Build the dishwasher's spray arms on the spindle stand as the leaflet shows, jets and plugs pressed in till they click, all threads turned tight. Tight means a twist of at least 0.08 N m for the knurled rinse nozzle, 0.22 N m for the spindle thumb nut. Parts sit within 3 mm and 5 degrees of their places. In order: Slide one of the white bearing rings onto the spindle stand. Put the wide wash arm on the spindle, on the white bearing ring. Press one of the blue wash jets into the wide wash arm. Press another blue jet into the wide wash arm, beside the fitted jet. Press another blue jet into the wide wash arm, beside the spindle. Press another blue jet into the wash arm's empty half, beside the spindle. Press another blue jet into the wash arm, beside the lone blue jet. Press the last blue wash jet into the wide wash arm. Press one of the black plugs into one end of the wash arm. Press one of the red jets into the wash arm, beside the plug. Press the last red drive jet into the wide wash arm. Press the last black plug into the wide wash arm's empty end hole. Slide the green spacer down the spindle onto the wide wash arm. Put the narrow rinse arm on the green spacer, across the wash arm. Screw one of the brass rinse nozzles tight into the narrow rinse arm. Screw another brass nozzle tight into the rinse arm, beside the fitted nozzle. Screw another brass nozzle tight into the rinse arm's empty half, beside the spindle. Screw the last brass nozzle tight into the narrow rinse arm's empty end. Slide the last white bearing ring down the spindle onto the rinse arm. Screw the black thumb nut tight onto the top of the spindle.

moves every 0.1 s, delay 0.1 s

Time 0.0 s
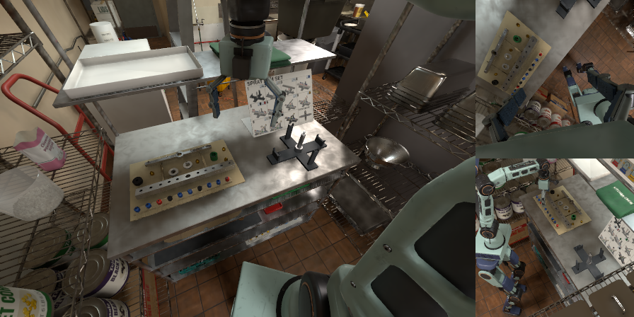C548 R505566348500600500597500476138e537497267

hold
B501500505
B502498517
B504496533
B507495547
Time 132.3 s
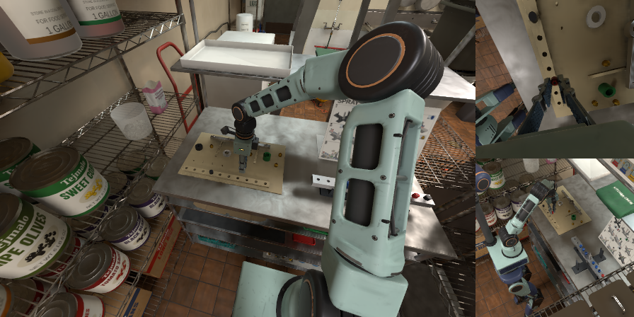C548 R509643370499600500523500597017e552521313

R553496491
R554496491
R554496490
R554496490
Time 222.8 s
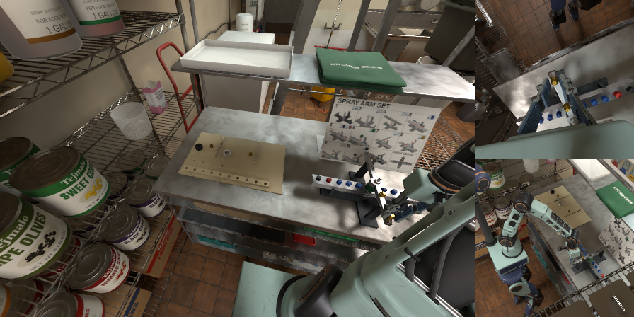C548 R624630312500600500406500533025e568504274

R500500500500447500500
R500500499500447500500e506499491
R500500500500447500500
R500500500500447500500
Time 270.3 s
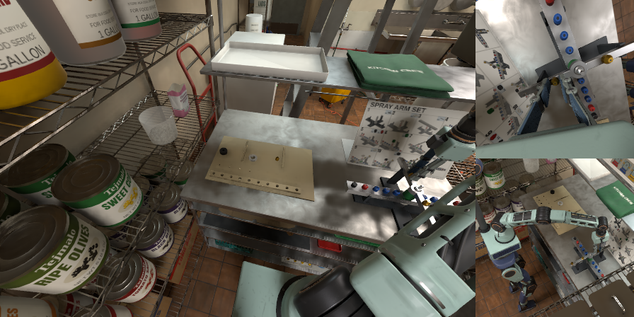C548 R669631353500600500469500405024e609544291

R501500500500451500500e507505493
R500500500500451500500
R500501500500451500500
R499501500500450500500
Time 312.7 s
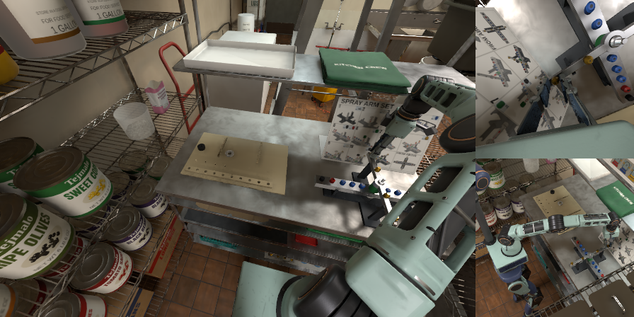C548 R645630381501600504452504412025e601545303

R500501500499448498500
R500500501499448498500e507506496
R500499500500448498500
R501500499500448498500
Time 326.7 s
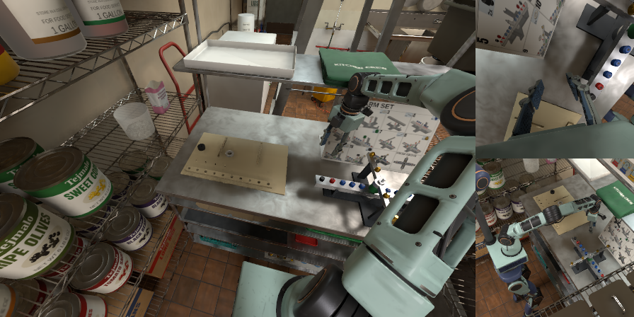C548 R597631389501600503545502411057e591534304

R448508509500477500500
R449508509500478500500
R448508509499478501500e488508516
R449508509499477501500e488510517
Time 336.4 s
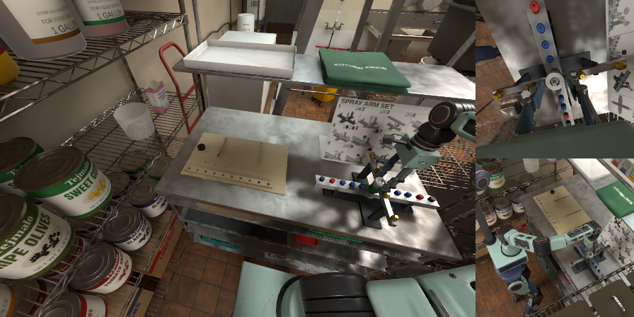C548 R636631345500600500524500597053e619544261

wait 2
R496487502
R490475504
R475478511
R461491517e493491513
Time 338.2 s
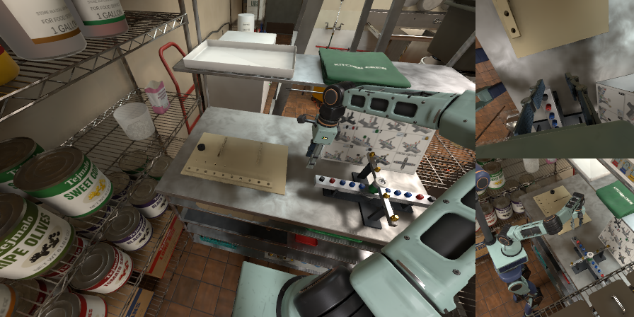C548 R575632373500600500524500597053e603539295

R452509521e478508533
R452508522e476509532
R452508521e474510531
R452508521e472512530
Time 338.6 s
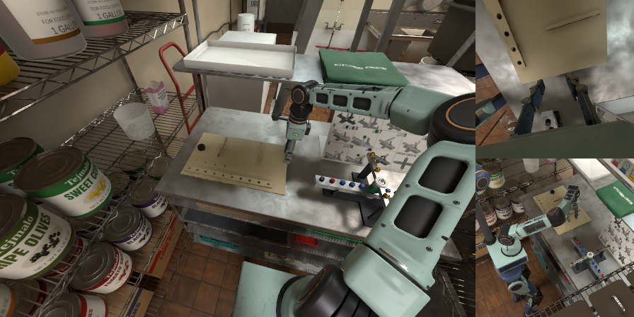C548 R552637383500600499524501597053e593543310

R453509521
R453509521
R452508522
R452508522e464517525
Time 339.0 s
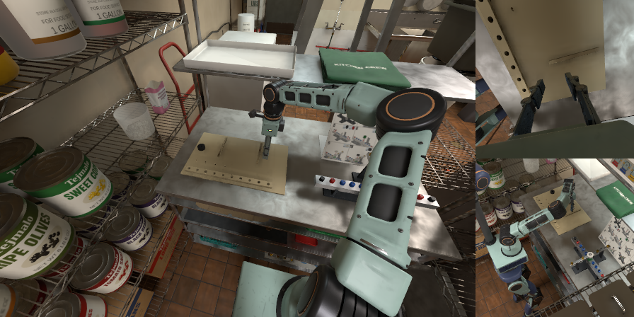C548 R530640393500600499524501597053e579548324

R452508521e463519523
R453509521
R453509521
R456508520
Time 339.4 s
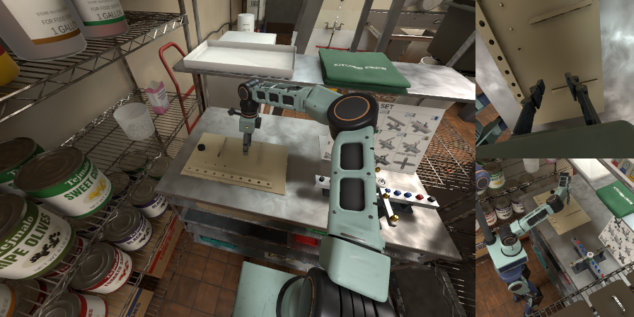C548 R509644402500600499524501597053e561557334

R468506515
R480503510
R491501505
hold
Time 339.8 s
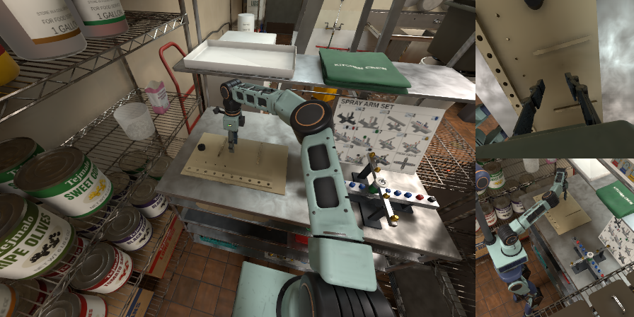C548 R495647409501600499524501597053e545563339

hold
hold
hold
hold
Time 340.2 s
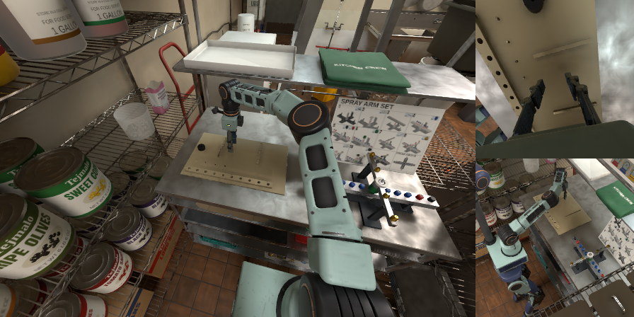C548 R494647409500600500524500597053e544563339

B500501500
B500505500
B500511500
B500518500
B500523500
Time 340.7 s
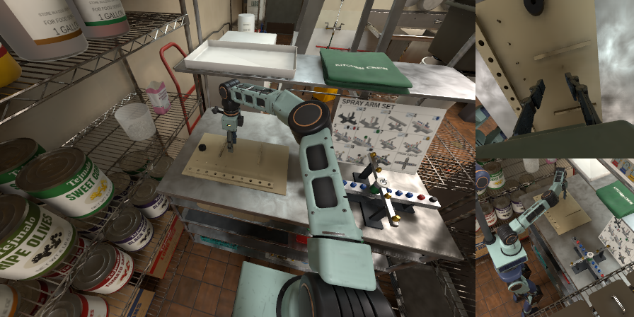C548 R494647409500600500524500597053e544563339

B500527500
B500530500
B500533500
B500535500
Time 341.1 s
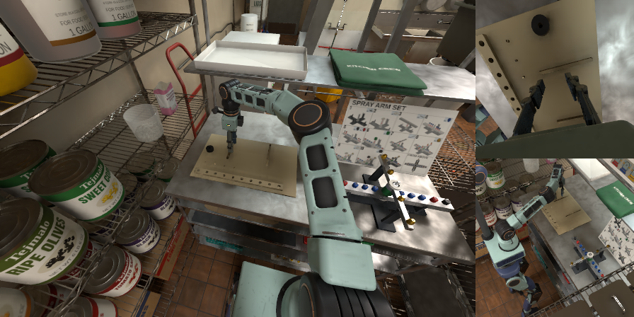C548 R494647409500600500524500597053e544563339

B500535500
B500534500
B500532500
B500529500
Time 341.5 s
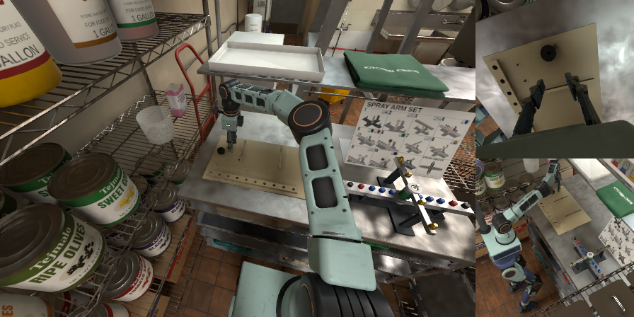C548 R494647409500600500524500597053e544563339

B500526500
B500521500
B500516500
B500510500
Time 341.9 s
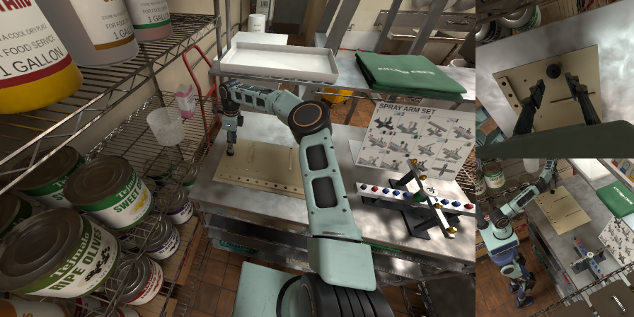C548 R494647409501600500524500597053e544563339

hold
hold
hold
hold
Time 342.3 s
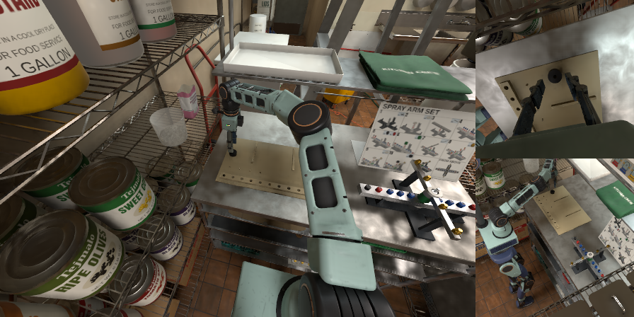C548 R494647409500600500524500597053e544563339

hold
hold
R501499501
hold
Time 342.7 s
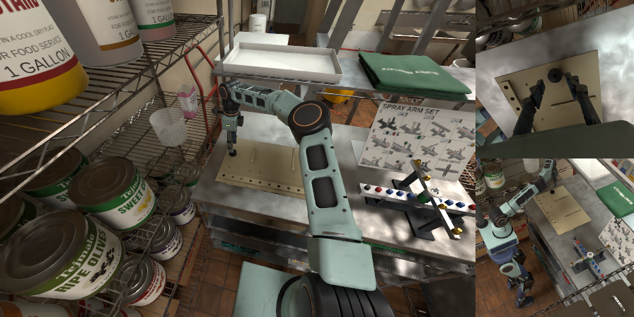C548 R494647409500600500524500597053e544563339

hold
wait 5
R501508499
R501516499
R501521499
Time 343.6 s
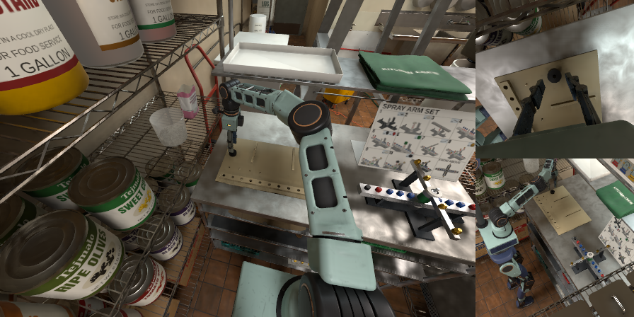C548 R494648410500600500524500597053e544564339

R500521500
R500517500
R500511500
R500505500
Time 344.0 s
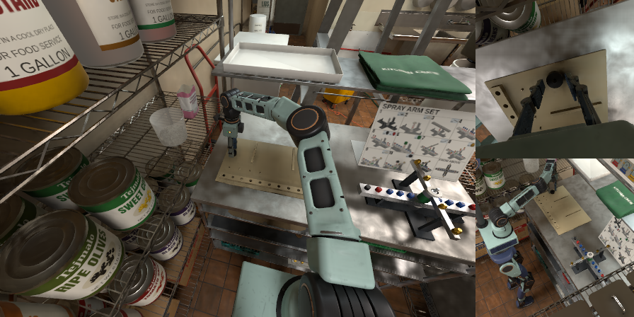C548 R495657409500600500524500597053e544568340

R500501500500500501500
R500500500
hold
R499500500500500500460
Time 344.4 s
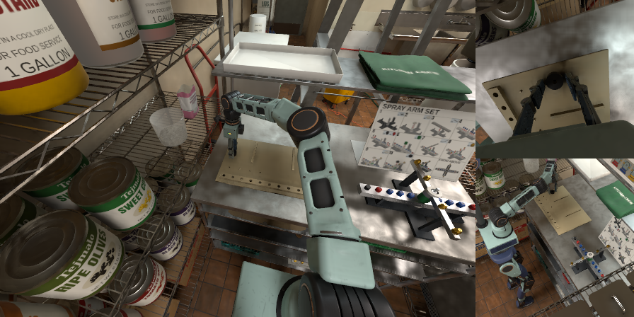C548 R495658409500600500524500597053e545568340

R499500500500500500460
R500500500500500500460
R501500500500500500460
hold
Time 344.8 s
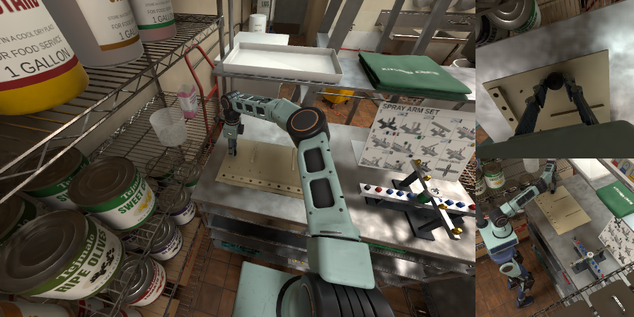C548 R494658409500600500524500597039e545568340

R500500500
hold
hold
R507489497
R516479494
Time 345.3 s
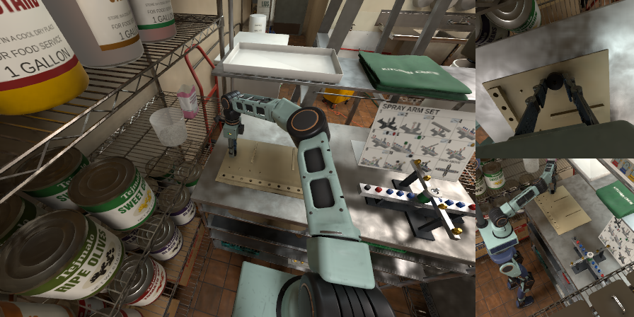C548 R495658409500600500524501597038e545568340

R530478488500501500500e532480491
R542485483499502500500e542480487
R549489481499502500500e545480483
R549491480499502500500e542482481
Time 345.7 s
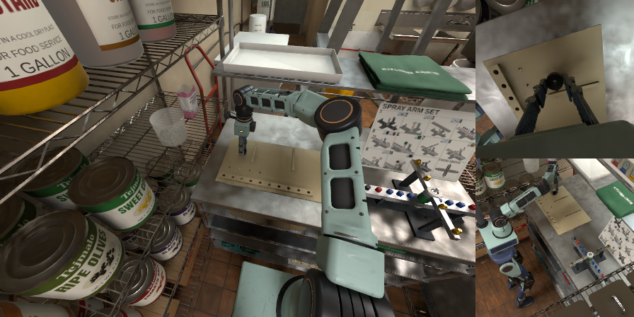C548 R509650403500600501526500597038e558559336

R548492481499502500500e539483479
R548492481499502500500e536484478
R549492481499502500500e534485476
R549492480499502500500e533487474
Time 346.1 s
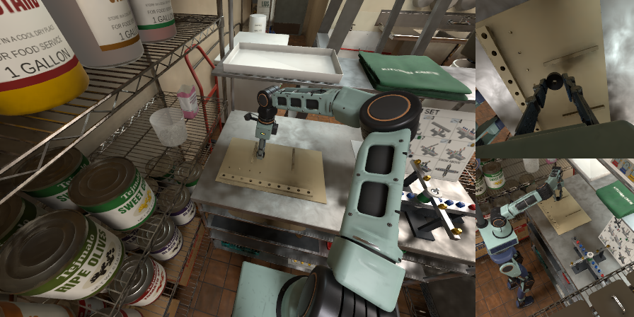C548 R531646395499600501528500596038e576551326

R548492480499502500500e530488473
R549492481499502499500e528489472
R548492481499502499500e526490472
R549492481499502500500e524490471
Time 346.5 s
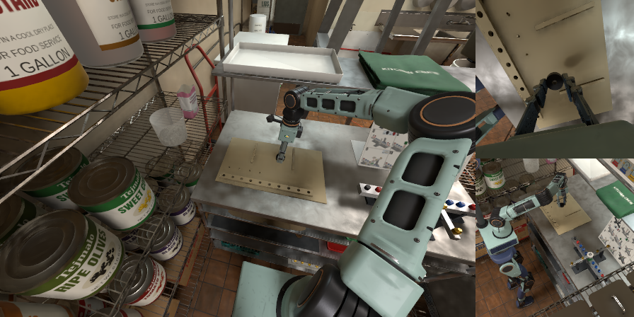C548 R552642386500600500531500595038e590545314

R549492480499502500500e523492470
R548492481499502500500e520493471
R548492481500503499500e518493471
R548492481e517495471
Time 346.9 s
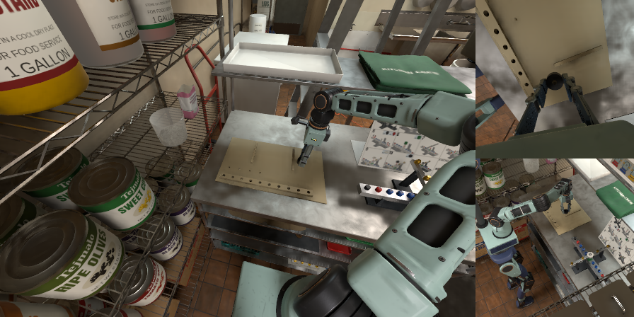C548 R574639377499600500534500594038e601541300

R548492481499502500500e515496472
R549492481499502500500e514498473
R549492481500502499500e513498473
R548492480500502499500e511499475
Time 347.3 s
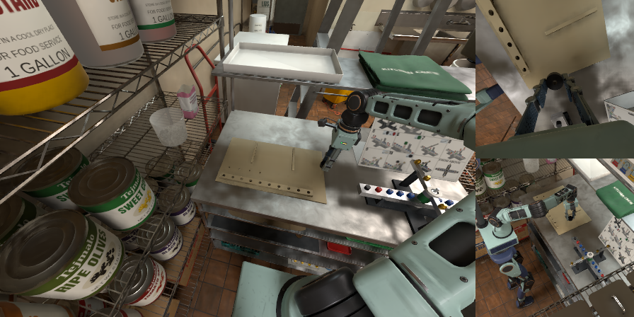C548 R595635369500600500537500593038e608539287

R548492481499502500500
R549492481500502500500
R549492481500502500500
R548492481500502499500e508504482
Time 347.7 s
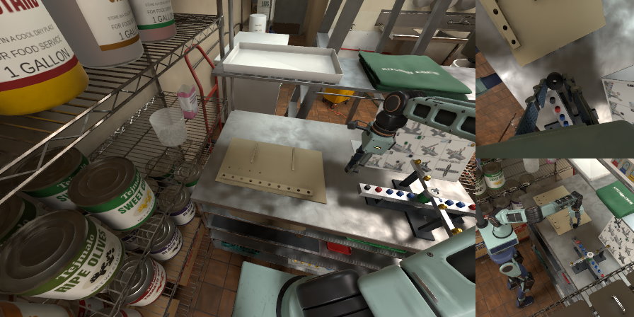C548 R617632360499600500540500592038e612539276

R548493481499503499500e508507484
R549492480e507506486
R548492481500502500500e506506488
R548492481500502499500e506507490
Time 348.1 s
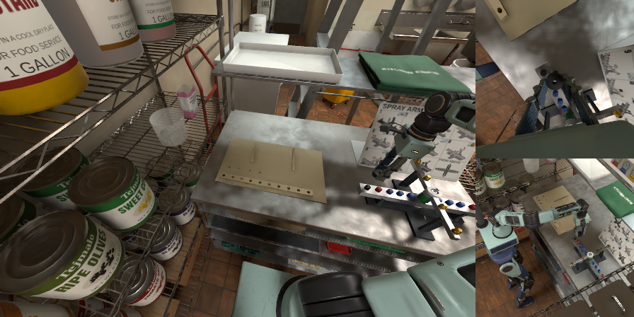C548 R638628351499600500543501590038e616542269

R549492481500502499500
R548492482500502499500
R548492481500502499500
R544493483500502499500
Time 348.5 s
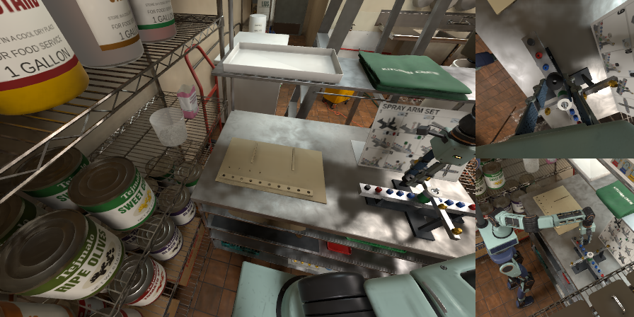C548 R659624343499600500546500589038e619545266

R533495487
R521497492500501499500e504508503
R510498496
hold
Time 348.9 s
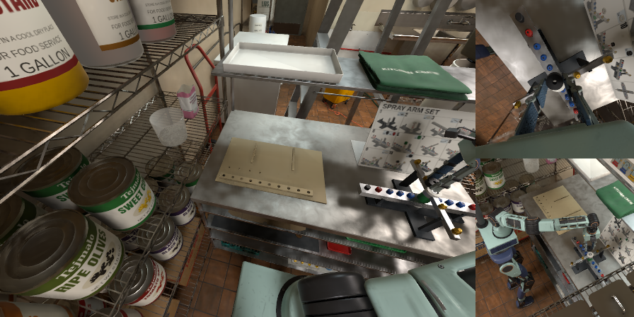C548 R672622338499600500548500588038e620549267

hold
hold
hold
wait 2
R508500496
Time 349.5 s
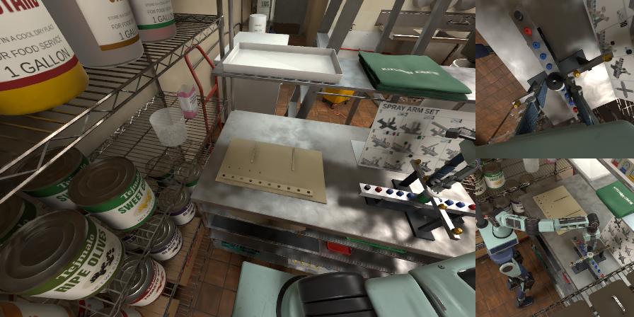C548 R672622338500600500548500588038e620550267

R515500493
R514503494
R508507496
R503508498
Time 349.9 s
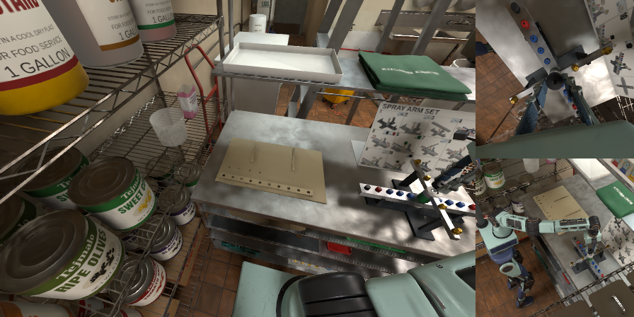C548 R677623335499600500548500588038e621552268

R501508499
R500508500
R500507500
hold
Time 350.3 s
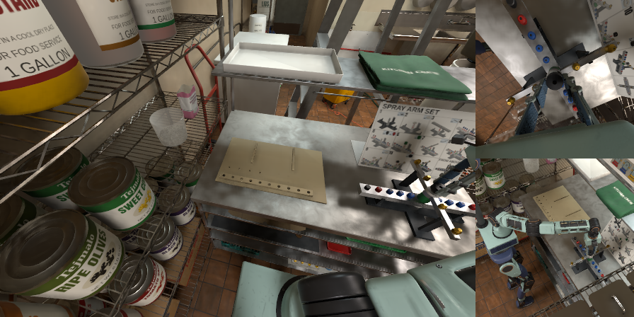C548 R678627335500600500548500588038e622553267

R501501500
hold
hold
R501501500500523500500
R501501500500546500500e498496502
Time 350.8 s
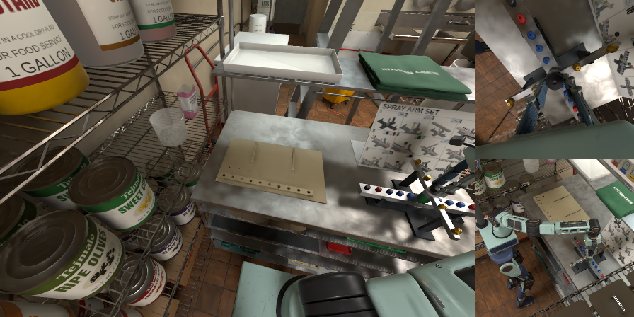C548 R678627335500600500548500588038e622553267

R501501500500554500500
R501501501500554500500
R501501501500555500500e497495504
R501501501500554500500
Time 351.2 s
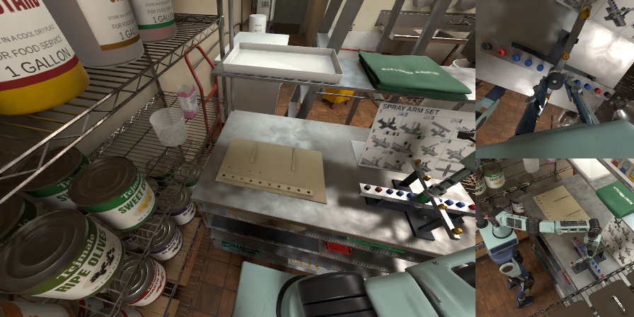C548 R678627335500600500595500531038e621551269

R501501501500554500500
R501501501500554500500e497495505
R501501501500554500500
R501501501500554500500
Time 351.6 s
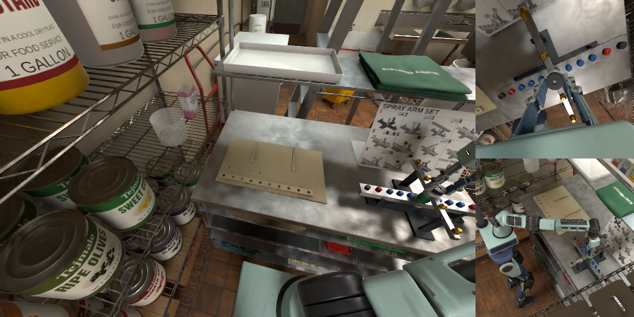C548 R678627335500600500588500452038e619548270

R501501501500554500500
R501501501500555500500e497496504
R501500500501554500500
R501500500501555500500
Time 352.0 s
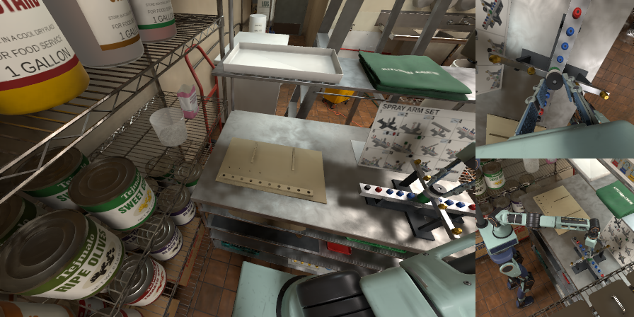C548 R678627335500600499525499403038e617546273

R501500501500555500500
R501500501500554500500e496497506
R501500500500554500500
R501500500500554500500
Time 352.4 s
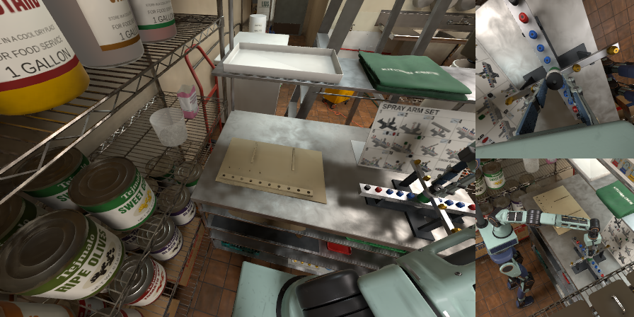C548 R678627335500600500446500416038e615543275

R501500500500554500500
R501500500500554500500
R501500500500554500500e496496507
R501500500499550500500
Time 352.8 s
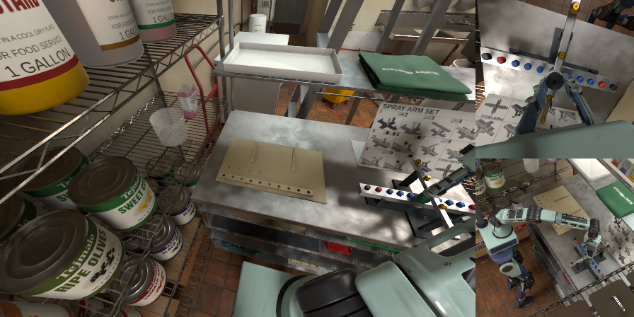C548 R678627335500600500401500483038e612540278

R501500500499531500500
hold
hold
hold
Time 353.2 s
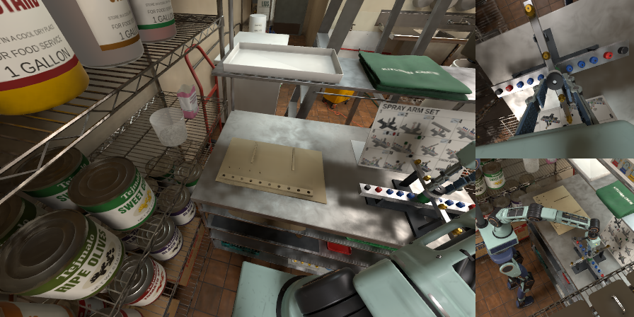C548 R678627335500600500405500531038e611540281

R501500500500500500510
R501500500500500500508
hold
hold
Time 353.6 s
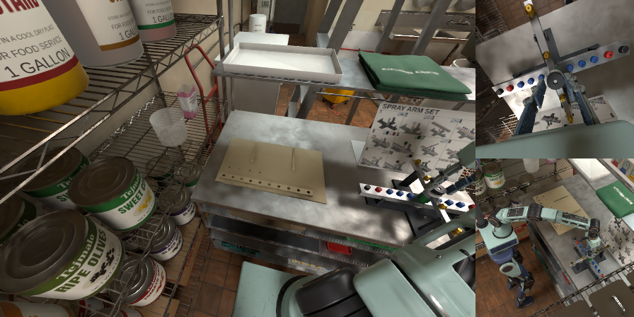C548 R678627335500600500405500531046e611540281

R499500500500488500500
R499500500500467500500e504503493
R500500500500453500500
R501500500500449500500
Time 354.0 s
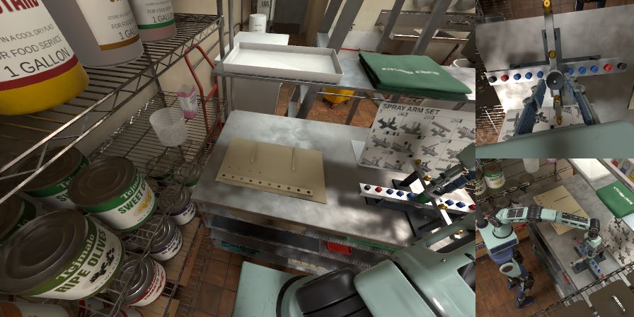C548 R678627335500600500400500499046e612540279

R500500500500448500500
R499501500500449500500e506505492
R500500500500449500500
R501500500500449500500
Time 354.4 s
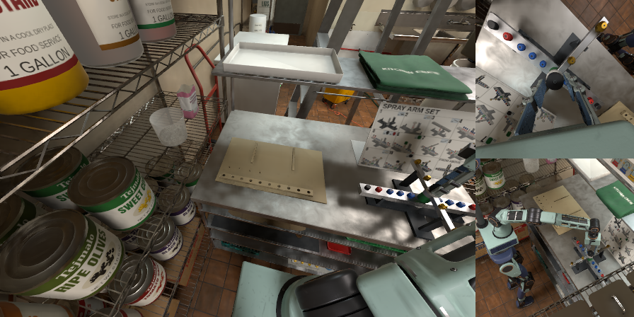C548 R678627335500600500431500428046e614542276

R500500500500449500500
R500500500500449500500e506506492
R500500500500448500500
R500501500500449500500
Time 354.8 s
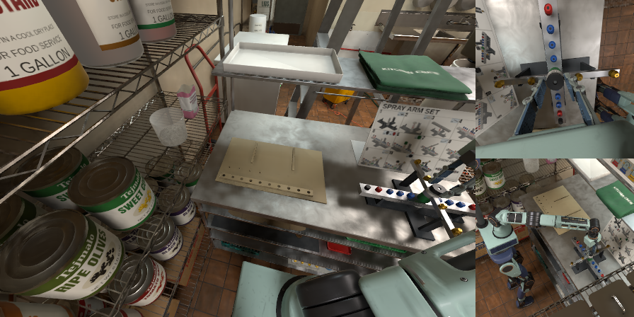C548 R678627335500600500502500400046e616544274

R500500500500449500500
R500499500500449500500e505507495
R500500500500449500500
R500501500500448500500
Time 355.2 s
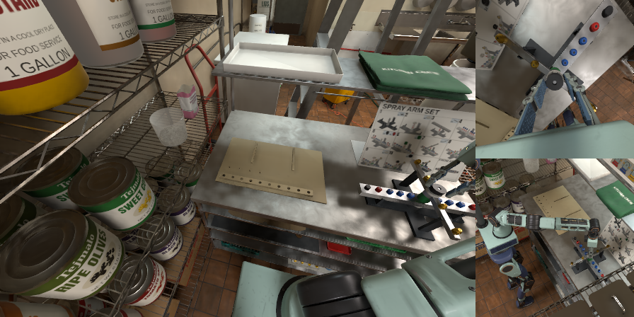C548 R678627335500600500572500430046e618547271

R500500500500449500500e504507496
R500500500500449500500
R500501500500448500500
R500500500500448500500e504507496
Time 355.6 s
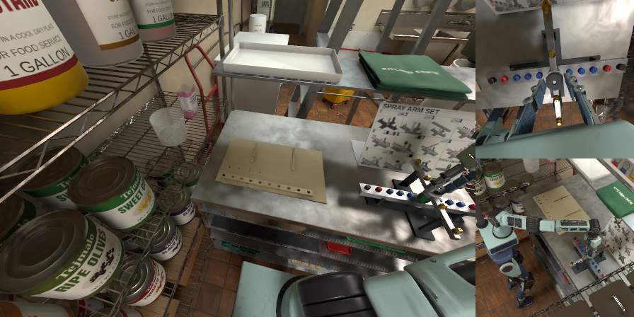C548 R678627335500600500600500501046e620550270

R500500500500448500500
R500500500500449499500
R500500500500449499500e503505496
R500500500500448500500
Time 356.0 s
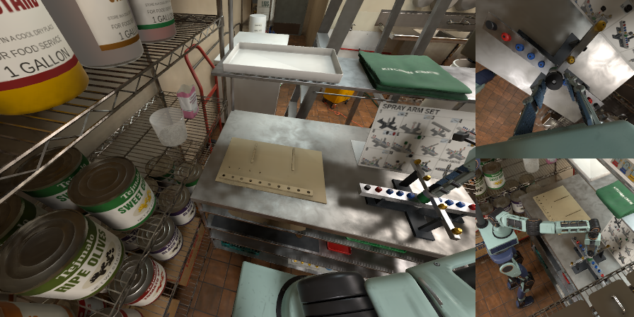C548 R678627335500600500569500572046e621552268

R500500500500449500500
R500500500500449500500e503507497
R500500500500449500500
R501501500500449500500
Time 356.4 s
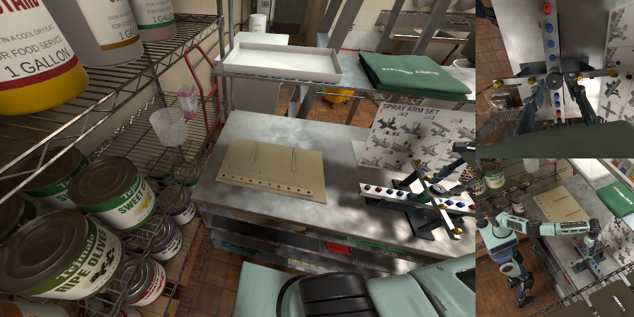C548 R678627335500600500498500600046e623555267

R500500500500461499500
R499500500500481500500
hold
R500500501500500500500
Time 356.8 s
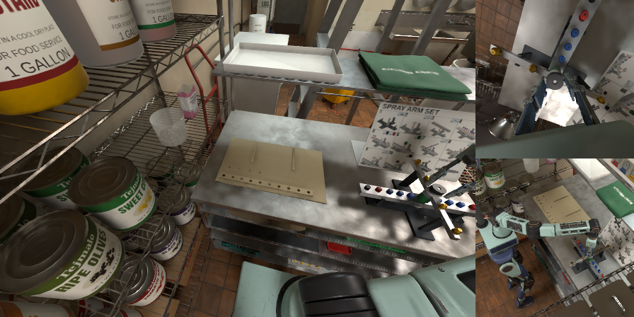C548 R678627335500600500454500589046e623556266

R500500500
Re501503498
hold
hold
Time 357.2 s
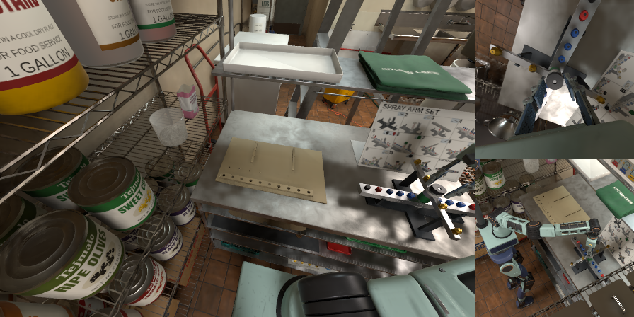C548 R678627335500600500454500589046e623557266

hold
R500500500500500500460
R500500500500500500460
R500500500500500500460
R500500500500500500490
